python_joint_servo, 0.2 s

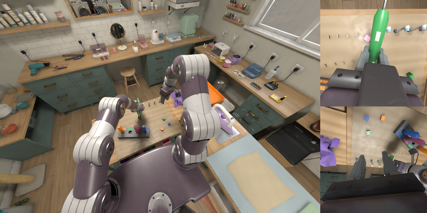R joints 17 12 35 90 13 46 -50, 435 -266 274, 3 16 -99, -41 90 14, 44. L joints -29 60 18 69 -3 7 19, 560 -92 90, 38 -21 -90, -26 -96 11, 26. Torso joints 862. Base. Camera 9 -34 868, 53 -25 -81, -42 -91 0
right.servo_j([0.293, 0.201, 0.604, 1.562, 0.223, 0.807, -0.872])
right.gripper.move(0.044)
left.servo_j([-0.513, 1.053, 0.313, 1.207, -0.058, 0.120, 0.329])
left.gripper.move(0.026)
torso.move(0.862)
base.move(0.000, 0.000, 0.000)

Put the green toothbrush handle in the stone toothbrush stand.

right.servo_j([0.319, 0.253, 0.566, 1.510, 0.268, 0.826, -0.581])
left.servo_j([-0.524, 0.967, 0.441, 1.297, 0.018, -0.350, 0.228])
left.gripper.move(0.000)
